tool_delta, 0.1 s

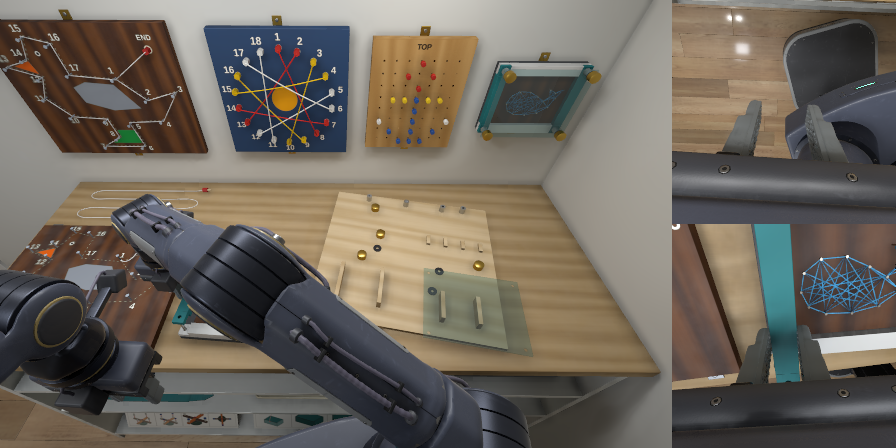R -312 609 364, 0 100 -1, 100 0 -8, 23. L -270 483 134, 0 100 0, 100 0 -6, 40. Base. Head -16 47. Camera 704, 0 73 68, 100 0 0

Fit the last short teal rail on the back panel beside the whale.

R504489504500500500490 L500500500500500500500 B500500500
